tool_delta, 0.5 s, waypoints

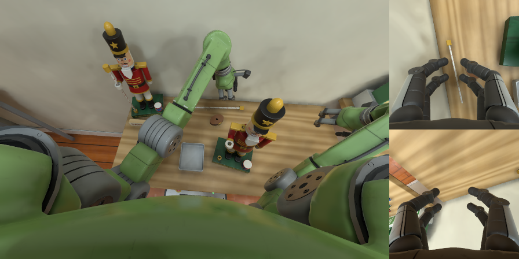R 498 472 242, 20 92 34, -86 0 50, 54, tips 18 -35 147, 18 35 147, -18 35 147, -18 -35 147. L 157 514 423, 37 93 8, -26 18 -95, 22, tips 18 19 146, 18 -19 147, -18 -19 146, -18 19 147. Base. Camera 686, 0 90 43, 100 0 0

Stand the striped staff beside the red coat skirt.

R500500500500500500501t500500500i500500500m500500500r500500500 L505482635485463470501t500501500i500499500m500500500r500500499 B500500500
